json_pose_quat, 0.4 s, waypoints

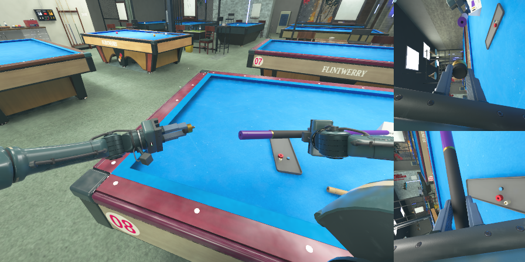R 381 -611 191, 59 -66 -47, -45 21 -87, 25. L 529 -171 241, 1 -100 -1, 27 1 -96, 26. Base. Head -24 36. Camera 109 -36 554, 74 -33 -59, -41 -91 0
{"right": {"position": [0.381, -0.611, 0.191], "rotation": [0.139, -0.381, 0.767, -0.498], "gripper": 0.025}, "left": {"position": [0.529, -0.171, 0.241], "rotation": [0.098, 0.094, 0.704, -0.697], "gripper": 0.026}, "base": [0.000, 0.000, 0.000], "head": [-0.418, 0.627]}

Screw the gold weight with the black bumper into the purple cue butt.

{"right": {"position": [0.495, -0.560, 0.228], "rotation": [0.267, -0.357, 0.672, -0.592], "gripper": 0.001}, "left": {"position": [0.529, -0.171, 0.242], "rotation": [0.098, 0.094, 0.703, -0.698], "gripper": 0.000}, "head": [-0.416, 0.627]}
